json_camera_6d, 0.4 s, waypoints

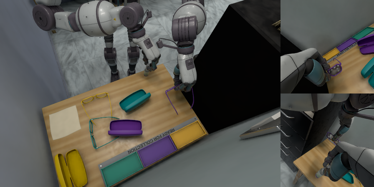R 44 -151 778, -6 43 90, 64 71 -30, 5, tips 21 42 152, 33 65 153, 9 71 155. L 177 -37 702, -7 43 90, -42 -83 36, 0, tips 21 -47 152, 33 -64 155, 9 -65 154. Base. Camera 743, 6 -43 -90
{"right": {"position": [0.044, -0.151, 0.778], "rotation": [0.770, -0.555, 0.316, 0.636, 0.712, -0.298], "gripper": 0.005, "thumb": [0.021, 0.042, 0.152], "index": [0.033, 0.065, 0.153], "middle": [0.009, 0.071, 0.155]}, "left": {"position": [0.177, -0.037, 0.702], "rotation": [-0.903, 0.356, -0.240, -0.423, -0.831, 0.361], "gripper": 0.000, "thumb": [0.021, -0.047, 0.152], "index": [0.033, -0.064, 0.155], "middle": [0.009, -0.065, 0.154]}, "base": [0.000, 0.000, 0.000]}

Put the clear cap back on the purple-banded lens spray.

{"right": {"position": [0.043, -0.149, 0.786], "rotation": [0.778, -0.542, 0.317, 0.625, 0.719, -0.304], "gripper": 0.000, "thumb": [0.024, 0.066, 0.144], "index": [0.031, 0.055, 0.149], "middle": [0.008, 0.058, 0.149]}, "left": {"position": [0.178, -0.038, 0.703], "rotation": [-0.904, 0.359, -0.231, -0.423, -0.832, 0.360], "gripper": 0.000, "thumb": [0.024, -0.072, 0.142], "index": [0.030, -0.050, 0.149], "middle": [0.008, -0.054, 0.148]}, "base": [0.000, 0.000, 0.000]}
